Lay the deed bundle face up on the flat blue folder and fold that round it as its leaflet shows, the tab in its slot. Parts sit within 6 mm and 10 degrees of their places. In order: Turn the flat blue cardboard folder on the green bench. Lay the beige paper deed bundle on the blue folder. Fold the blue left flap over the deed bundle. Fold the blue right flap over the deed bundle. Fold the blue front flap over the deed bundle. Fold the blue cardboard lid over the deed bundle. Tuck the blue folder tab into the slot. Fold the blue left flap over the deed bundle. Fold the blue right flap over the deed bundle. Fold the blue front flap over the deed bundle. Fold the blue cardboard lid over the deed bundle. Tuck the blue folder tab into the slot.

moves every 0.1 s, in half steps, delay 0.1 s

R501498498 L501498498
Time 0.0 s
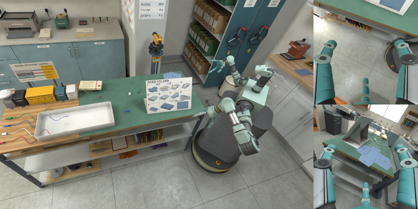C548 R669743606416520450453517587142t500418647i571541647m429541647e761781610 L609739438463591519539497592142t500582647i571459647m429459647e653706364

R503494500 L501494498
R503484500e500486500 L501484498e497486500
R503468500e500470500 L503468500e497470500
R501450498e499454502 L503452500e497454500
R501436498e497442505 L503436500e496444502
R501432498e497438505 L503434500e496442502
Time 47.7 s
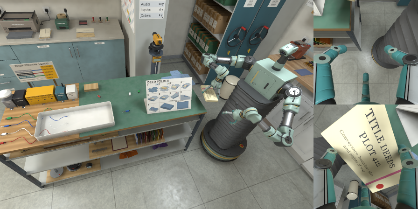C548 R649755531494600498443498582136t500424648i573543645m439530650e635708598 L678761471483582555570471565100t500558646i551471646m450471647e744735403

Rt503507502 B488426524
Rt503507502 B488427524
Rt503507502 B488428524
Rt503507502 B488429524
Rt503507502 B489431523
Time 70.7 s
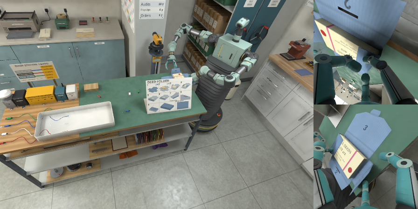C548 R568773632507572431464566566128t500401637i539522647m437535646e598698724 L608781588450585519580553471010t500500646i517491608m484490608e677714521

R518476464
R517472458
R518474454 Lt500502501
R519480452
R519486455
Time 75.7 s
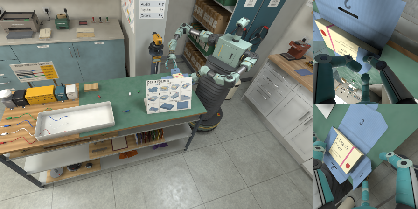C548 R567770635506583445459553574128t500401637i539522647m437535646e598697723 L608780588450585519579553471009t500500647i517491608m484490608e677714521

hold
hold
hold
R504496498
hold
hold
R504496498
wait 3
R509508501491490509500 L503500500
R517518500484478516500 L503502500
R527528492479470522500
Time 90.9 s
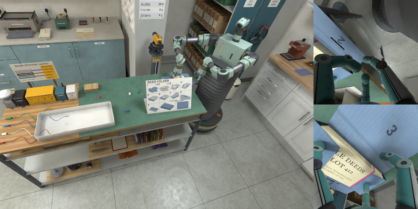C548 R578782604498600506440494580135t500399635i539522647m432541643e576708668 L638781600481598497597519516009t500500647i517491608m484490608e665711535

L502560490e516546494
L497548493e514542498
L493534493
L484520488
L479506485
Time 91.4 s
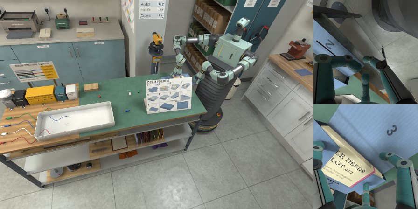C548 R578782604498600506440494580135t500399635i539522647m432541643e576708668 L637791598480598498597520513009t500500647i517491608m484490608e667718534

L482490487
L487476491
L493466493
L491462491
L485464487499504502500
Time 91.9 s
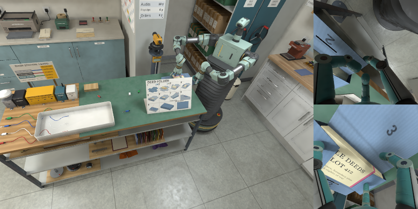C548 R578782604498600506440494580135t500398635i539522647m432541643e576708668 L633789596480598498597520514010t500501647i517491608m484490608e667715533

L478466482499508502500
L471462482498512506500
L467456481499514512500t500498499
L459456481500516514500
L455460478498518516500e511476478
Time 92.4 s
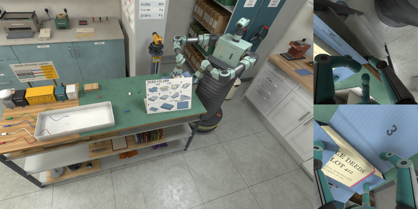C548 R578782604498600506440494580135t500398635i539522647m432541643e576708668 L628782593477597498597524507010t500502647i517491608m484490608e667708530

L450470477498518516500t500497499e512486479
L450480477500516517500e513494482
L455490478500516517500e515504482
L461498480500516517500t500495498
L470506484500516517500t500495497
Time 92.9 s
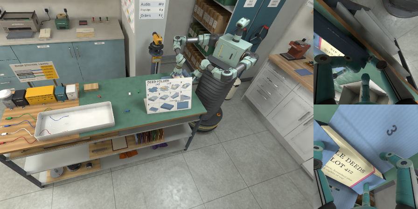C548 R578782604498600506440494580135t500399635i539522647m432541643e576708668 L619777589466594502594534496010t500501647i517490608m484490608e670707527

L479506488500516517500
L485510490502516518500
L489512492502518518500
L492514494502518518500
R503502502 L495512497503516517500
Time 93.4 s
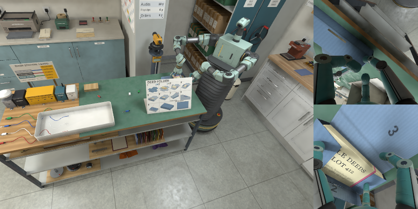C548 R578782604498600506441494580134t500399636i539522647m432541643e576708669 L615778587457590507589544487010t500500646i517491608m484490608e674710523

R500484503500500500500 L497512498502512514500
R489466502500502497500 L498514499t500499500
R456454501499508487500 Lt500501501
R418452498497514476500 L504508501
R386462498496520468500 Lt500505503
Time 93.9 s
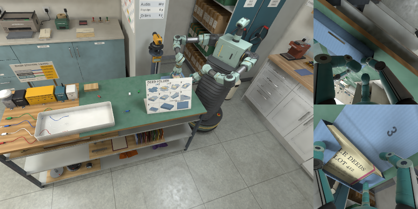C548 R575778604501600505442496581131t500401637i539522647m434538644e576706670 L614780587451586511584550482014t500494643i517491608m484490608e676713521

R372474498492522463500 Lt500506504
R376486496492522463500 Lt500507505
R387494496493520465500 Lt500508505
R416508497496516475500 Lt500509506
R444522500496510485500 Lt500510506
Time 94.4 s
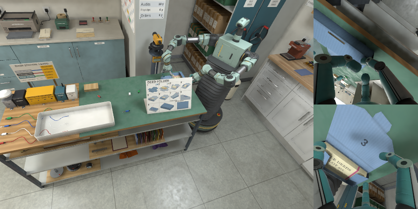C548 R552775604526597500455512589131t500401637i539522647m434538644e575705660 L614780587450586511584551481014t500494643i517491608m484490608e676713521

R473522500 Lt500510506
R489516502 Lt500511506
hold
Lt500512506
Lt500512506
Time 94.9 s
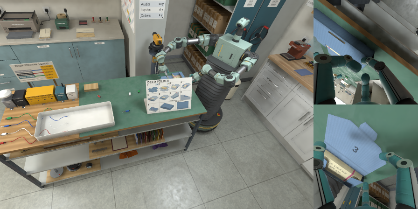C548 R546778604531595497459516590131t500401637i539522647m434538644e576707656 L614780587450586511584551481013t500495644i517491608m484490608e676713521

Lt500513506
Lt500514506
Lt500515507
Lt500515507
hold
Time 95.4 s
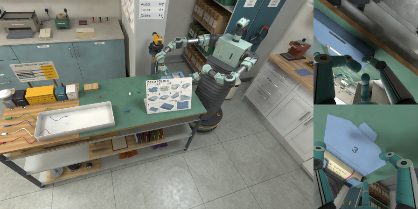C548 R546778604530595497459516590131t500401637i539522647m434538644e576707656 L614780587450586511584551481011t500498645i517491608m484490608e676713521

Lt500515507
hold
hold
hold
hold
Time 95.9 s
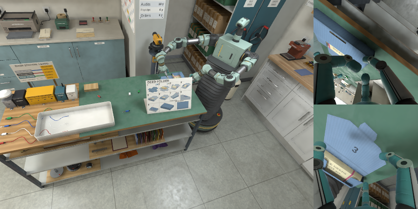C548 R546778604530595497459516590131t500401637i539522647m434538644e576707656 L614780587450586511584551481010t500500646i517491608m484490608e676713521

Lt500514506
hold
Lt500514506
hold
hold
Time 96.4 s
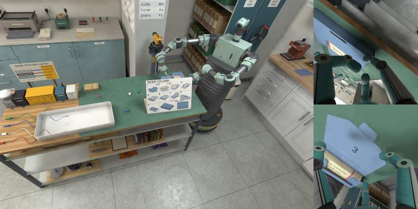C548 R546778604530595497459516590131t500401637i539522647m434538644e576707656 L613780587450586511584551481010t500500647i517491608m484490608e676713521

hold
R503496502500502500500 L507502500
R501498506500504500500 L506498499500500497500
R499498509501506498500 L503496500500502497500
R496500512501506498500 L500498497500506497500
R496500512500506500500 L498502499t500510505
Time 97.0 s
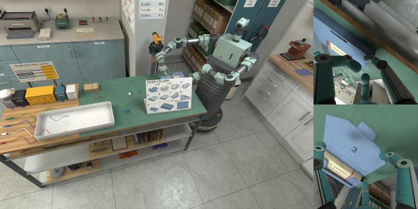C548 R546778605531595497461516591131t500401637i539522647m434538644e576707656 L613779587450586511584551480012t500504648i517491608m484490608e676712521

R498500510 L498506496501506498500t500508504
L501510498t500507503
R502496504500502500500 L501514498t500506503
L501514498t500505503
Lt500504502
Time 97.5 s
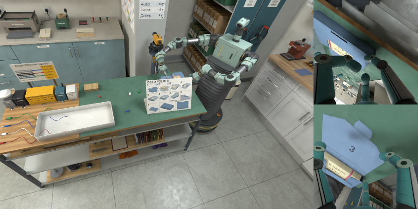C548 R545778606531595496463516591131t500401637i539522647m434538644e576707657 L613779586451586513583551478011t500503648i517491608m484490608e677712520

hold
hold
R503498500 Lt500506503
Lt500506503
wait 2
Lt500506503
hold
Lt500505502
hold
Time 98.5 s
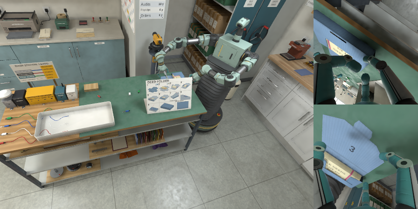C548 R545779606531595496463516592131t500401637i539522647m434538644e576707657 L613780586451586513583551478010t500501647i517491608m484490608e676712520

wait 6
R502496501
hold
hold
R503498502 Lt500505503
hold
hold
R518490520500506500500m505497503
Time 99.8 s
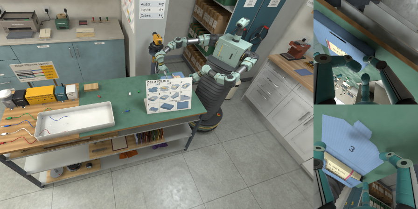C548 R545779606531595496463516592131t500401637i539522647m434538644e576707657 L613780586451586513583551478010t500500647i517491608m484490608e676712520

R533480540500514497500
R558470568501528496500
R577466586499538494500m502499501 L506504502
R599470589497550493500 L508504503t500506504
R617478585496558492500
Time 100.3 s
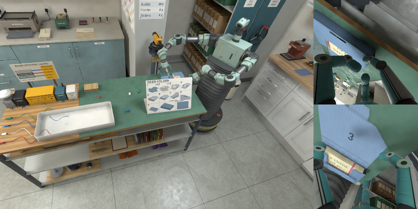C548 R555775618532594490480517597127t500401637i539522647m438535647e577706680 L613780586451586513583551478010t500500647i517491608m484490608e677712520

R627490570494564491500 L509506504
R629498559494566491500
R627508546495564489500 L508506503t500507503
R617514531495556489500
R591524510496542492500 Lt500508503
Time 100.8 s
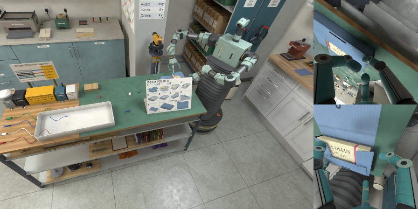C548 R579775628528592474522520596127t500401637i539522647m438536647e587705707 L613780586451586513583551478010t500499647i517491608m484490608e677712520

R563528491496526495500
R538522478 Lt500508504
R523512475 Lt500508504
R516504474 Lt500509504
R512500476
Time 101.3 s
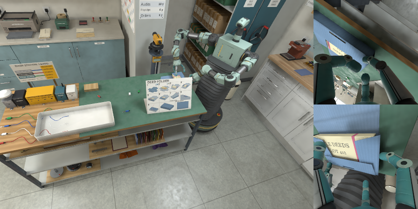C548 R587779625527591470533521592128t500401637i539523647m438536647e588707708 L613780586451586513583551478010t500499646i517491608m484490608e677712520

Ri500499499
R505498489500500500500i498498499
R503498500i497495499
R500498507i494492500
R494492523i492490500
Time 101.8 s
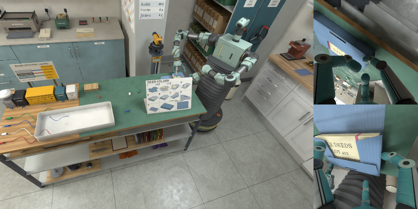C548 R587779624527592470534520592129t500401637i541524646m438536647e588707707 L613780586451586513583551478010t500500646i517491608m484490608e677712520

R491488533i491489500 Lt500509505
R492486529i492491500
R496490519i496497500
Ri503505501
Ri506508500
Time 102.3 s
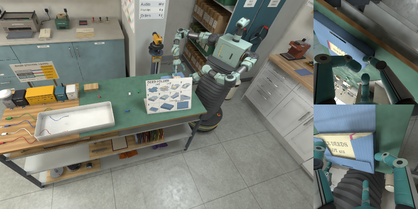C548 R586778628527591470533521592121t500401637i533515646m438536647e589705711 L613780586451586513583551478010t500500647i517491608m484490608e677712520

Ri506507500
hold
R499496502500498500500i502502500
R482494497502492501500
R461492492503482502500
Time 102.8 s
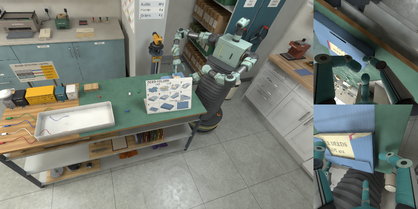C548 R585778628528591470532520592127t500401637i538522647m438536647e589705710 L613780586451586513583551478010t500500647i517491608m484490608e677712520

R434490483504470505500
R413488478504460505500 L508506503
R400488469504454505500
R396490461504450505500 Lt500510504
R398494450504450508500
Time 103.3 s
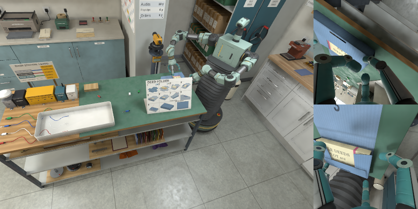C548 R569777624531593480508519598127t500401637i539522647m438536647e583708697 L613780586451586513583551478010t500500647i517491608m484490608e677712520

R402498441504450508500
R408502433504452508500
R414506427503454507500
R424510427501456508500
R435516432501462508500 Lt500509504
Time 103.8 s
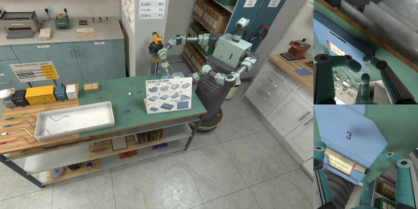C548 R550778612533594492476517596127t500401637i539522647m438536647e576708670 L613780586451586513583551478010t500500646i517491608m484490608e677712520

R459522451501472506500 L506508502
R482528470 L506510502
R499528487500492503500
R508524496 L506512502t500509505
R516514499 L505512503
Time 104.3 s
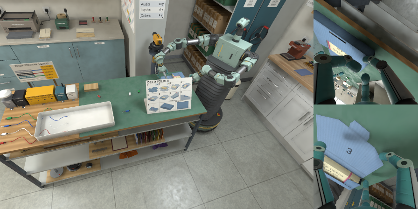C548 R545783606531595496464515592127t500401637i539522647m438536647e576710656 L613780586451586513583551478010t500499646i517491608m484490608e677713520

R521504498 L503512502
R524500497i501500500 L503512502
R523500499i502500501
R517498500 Lt500511506
R513498499
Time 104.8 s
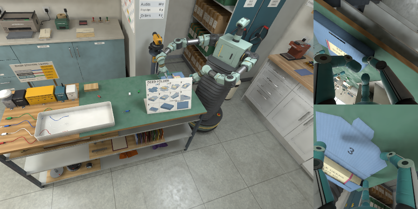C548 R548783606530595496463515592129t500401637i541524647m438536647e576710659 L613780586451586513583551478011t500498645i517491608m484490608e677713520

R510496500i498498501 Lt500512506
R510490500i494496500
R512476501i491494499 Lt500513506
R513458502i487492497
R518442503i484491497 Lt500513507
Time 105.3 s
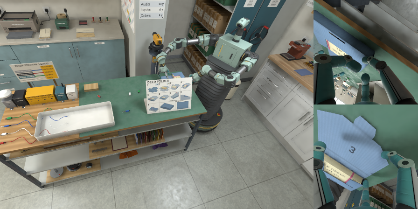C548 R549781606530595496463515592131t500401637i544525647m438536647e576709660 L613780586451586513583551478011t500498645i517491608m484490608e677713520

R524434505i482490497 Lt500514507
R530434506i479489496
R533438509i478490496
R535444510i478491496
R533452509i478492496 L505510503t500514507
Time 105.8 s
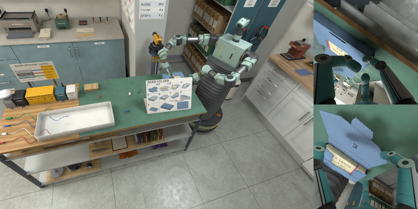C548 R551769607529596496463515592128t500401637i539523646m438536647e575702666 L613780586451586513583551478010t500499646i517491608m484490608e677713520

R513470506500500493500i479492496 L505508503t500515507
R488492504i483493497 L508504503
R464526502500500490500i492494499
R454554499500500490500i505498503 L508506503
R461576500500504493500i519503504
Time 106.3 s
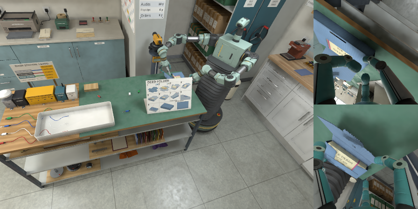C548 R548768608532594496464516592118t500401637i526516645m438536647e575702663 L613780586451586513583551478010t500500647i517491608m484490608e677712520

R476582500501506496500i523507503
R489562502500508500500i512506501
Ri501504499
R502514501i495501499
Lt500514505
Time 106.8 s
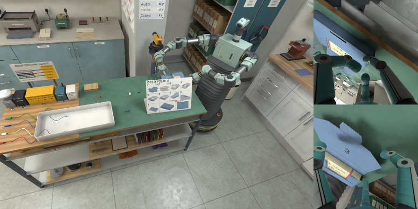C548 R545780608534594495468517593129t500401637i541523647m438536647e576708658 L613780586451586513583551478010t500500647i517491608m484490608e677712520

R503500500500500500500
Lt500513505
hold
R504496501
Lt500512505
Lt500511505
